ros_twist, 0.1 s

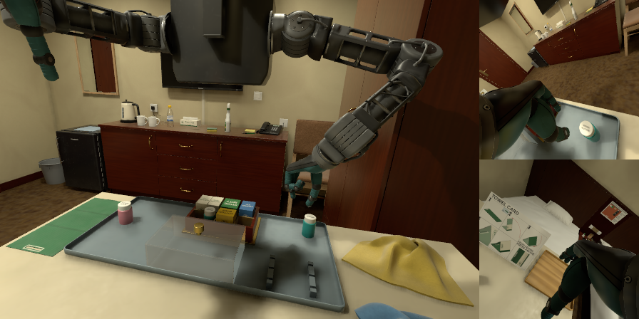R 629 -92 1212, 0 0 -100, 100 0 0, 96, tips 15 -12 123, 21 106 124, 4 106 125, -13 107 122. L 258 298 923, -1 -2 -100, 67 74 -2, 23, tips 15 -20 124, 15 -73 126, 6 -44 74, -10 -40 66. Camera 862 239 1204, -94 -18 -30, -20 98 4

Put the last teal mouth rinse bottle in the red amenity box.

right_twist: {linear: {x: 0.000, y: 0.000, z: 0.000}, angular: {x: 0.00, y: 0.00, z: 0.00}}
right_gripper: {position: 0.096}
right_thumb: {thumb_x: 0.000, thumb_y: 0.000, thumb_z: 0.000}
right_index: {index_x: 0.000, index_y: 0.000, index_z: 0.000}
right_middle: {middle_x: 0.000, middle_y: 0.000, middle_z: 0.000}
right_ring: {ring_x: 0.000, ring_y: 0.000, ring_z: 0.000}
left_twist: {linear: {x: -0.016, y: 0.068, z: -0.094}, angular: {x: -0.01, y: -0.01, z: 0.03}}
left_gripper: {position: 0.023}
left_thumb: {thumb_x: 0.000, thumb_y: 0.000, thumb_z: 0.000}
left_index: {index_x: 0.000, index_y: 0.000, index_z: 0.000}
left_middle: {middle_x: 0.000, middle_y: 0.000, middle_z: 0.000}
left_ring: {ring_x: 0.000, ring_y: 0.000, ring_z: 0.000}
